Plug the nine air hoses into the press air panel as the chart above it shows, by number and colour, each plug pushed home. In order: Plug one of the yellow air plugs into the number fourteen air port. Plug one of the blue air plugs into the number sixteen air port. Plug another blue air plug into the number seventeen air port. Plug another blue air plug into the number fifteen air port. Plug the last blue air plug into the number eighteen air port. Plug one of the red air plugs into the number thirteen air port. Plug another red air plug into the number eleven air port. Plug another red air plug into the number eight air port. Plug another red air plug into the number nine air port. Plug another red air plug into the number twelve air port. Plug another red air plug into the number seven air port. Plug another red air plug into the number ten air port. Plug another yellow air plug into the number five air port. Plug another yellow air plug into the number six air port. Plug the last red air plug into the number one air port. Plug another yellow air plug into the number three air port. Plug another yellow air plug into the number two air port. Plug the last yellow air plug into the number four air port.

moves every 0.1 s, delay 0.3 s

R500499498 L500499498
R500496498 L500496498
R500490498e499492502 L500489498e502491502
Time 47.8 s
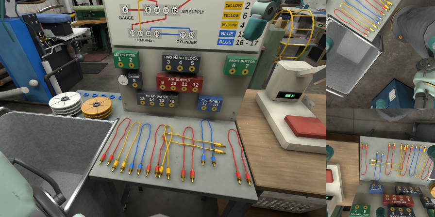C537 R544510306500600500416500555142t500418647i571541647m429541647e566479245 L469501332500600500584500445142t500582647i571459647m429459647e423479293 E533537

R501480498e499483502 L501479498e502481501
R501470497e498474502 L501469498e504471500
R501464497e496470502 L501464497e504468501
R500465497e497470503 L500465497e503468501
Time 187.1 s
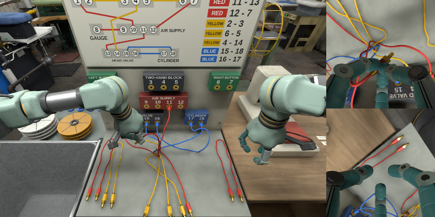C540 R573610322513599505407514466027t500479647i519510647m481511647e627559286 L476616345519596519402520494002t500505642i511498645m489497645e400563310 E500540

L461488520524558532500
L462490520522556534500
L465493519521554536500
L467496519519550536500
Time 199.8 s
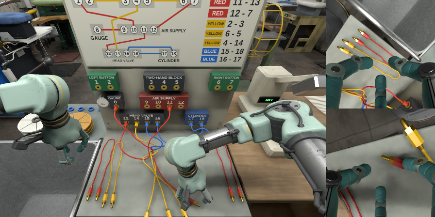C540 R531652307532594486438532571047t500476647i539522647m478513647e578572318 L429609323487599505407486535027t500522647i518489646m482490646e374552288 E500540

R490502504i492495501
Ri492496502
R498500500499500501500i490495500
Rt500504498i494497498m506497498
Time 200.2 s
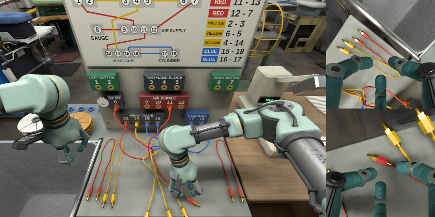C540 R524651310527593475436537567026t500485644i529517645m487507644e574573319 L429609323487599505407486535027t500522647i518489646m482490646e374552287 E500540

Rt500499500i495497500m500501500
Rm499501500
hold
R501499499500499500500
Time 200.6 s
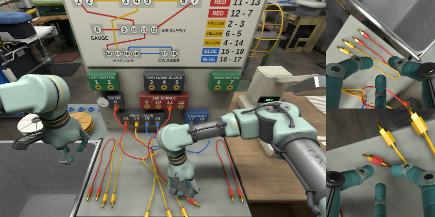C540 R522651311526593473436538567027t500480646i521513646m483510646e573574319 L429609323487599505407486535027t500522647i518489646m482490646e374552288 E500540

R498498498498493498500
R496498497497487495500
R494498496495482493500e469501505
R493498495495481493500e468502504
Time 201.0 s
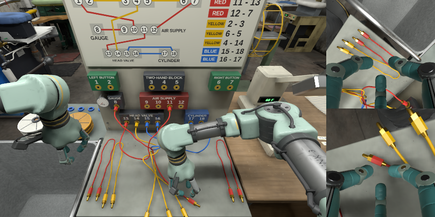C540 R522651311526593473436537567026t500479647i518511647m482511646e573574319 L429609323487599505407486535027t500522647i518489646m482490646e374552288 E500540

R495499496496485495500
R497499497497491497500
hold
R502499499
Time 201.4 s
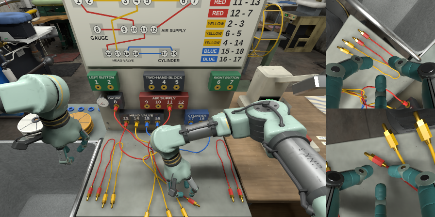C540 R521651310535590474429544555026t500479647i518511647m482511646e566573320 L429609323487599505407486535027t500522647i518489646m482490646e374552287 E500540

hold
hold
R509503494497500495500t500501500i499499500
R515509489495500490500t500504498i495497497m504497498
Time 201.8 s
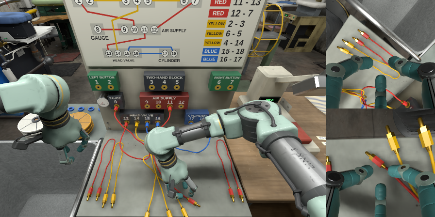C540 R520651310540588474426547548026t500479647i518511647m482511646e563574320 L429609323487599505407486535027t500522647i518489646m482490646e375552288 E500540

R518514488494499489500t500502500i499499500m501499501
R514517490495500491500t500504499i495497498m504497499
R509517494t500507497i491495496m509495496
R505516496t500499501i502501501m499501501
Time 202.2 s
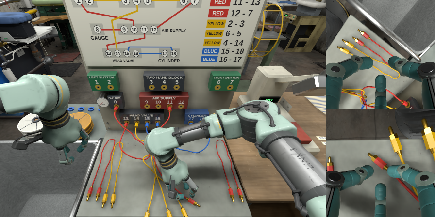C540 R522652308543586473428551547024t500480646i517510646m483510646e562574321 L429609323487599505407486535027t500522647i518489646m482490646e374552288 E500540

R502513498m496502502
R501510499
R501507499
Rt500499500
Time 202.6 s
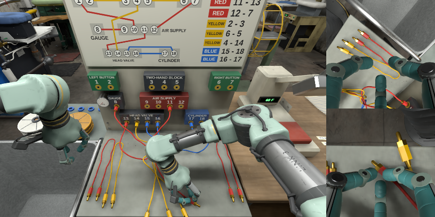C540 R526657306549581469432558544011t500486644i511506644m488507644e560578320 L429609323487599505407486535027t500522647i518489646m482490646e374552288 E500540

hold
R502502498
Rt500505500i497500501m504500501
Ri496500501
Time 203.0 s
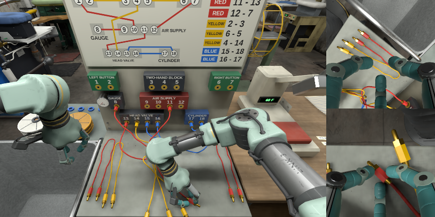C540 R526660306550581469432559544021t500481647i516508646m483508646e559580319 L429609323487599505407486535027t500522647i518489646m482490646e374552288 E500540

Rt500506500i496500501m504500501
Rt500506500i500502500m500502500
Rt500502499i498501499m503501499
Rt500507496i491497496m510497496
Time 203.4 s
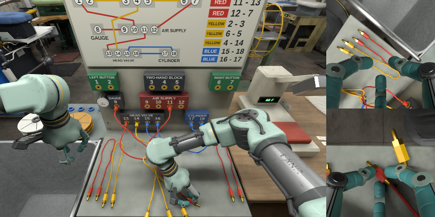C540 R526660306549581469432558544016t500484647i514506646m485506647e559580319 L429609323487599505407486535027t500522647i518489646m482490646e375552288 E500540

R502501499
hold
R502500499
R502496499
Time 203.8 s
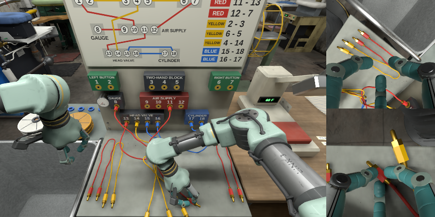C540 R526660306549581469432559544013t500487647i514506646m486506646e559580319 L429609323487599505407486535027t500522647i518489646m482490646e375552288 E500540

R502492499
R502486499
R502482499t500501500
R501484498t500501500i493498497m507498497
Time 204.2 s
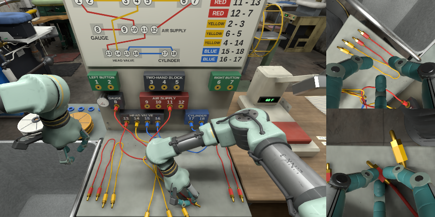C540 R526660306550581469432559544009t500489645i513505646m487505646e559580319 L429609323487599505407486535027t500522647i518489646m482490646e375552288 E500540

Ri491497496m508497496
Rt500502499i490497496m509497496
Rt500503498i489497495m510497495
Rt500504498i489496494m512496494
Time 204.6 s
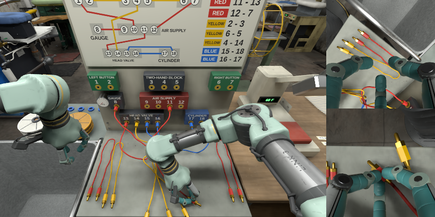C540 R526656306549581469432558544004t500493644i511504645m489504646e560576320 L429609323487599505407486535027t500522647i518489646m482490646e374552288 E500540

R499492503500497503500t500504498i488496493m513496493
R495481508500492506500t500504498i487495493m514495493
R488465519501483512500t500505497i485495492m515495492
R481450530502474518500t500506497i484494491m516494491
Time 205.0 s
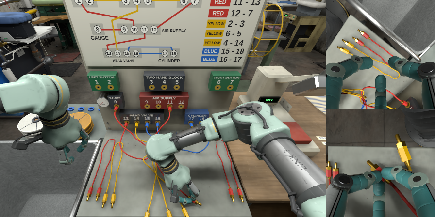C540 R526655306550581469432559544003t500494643i511503645m489503646e560575320 L429609323487599505407486535027t500522647i518489646m482490646e374552288 E500540

R475440539503463522500t500506496i483494490m517494490e514471503
R470434547505455525500t500507496i482493489m518493489e517478501
R466434551508448525500m519492488
R463435554511444523500t500508496i481492488
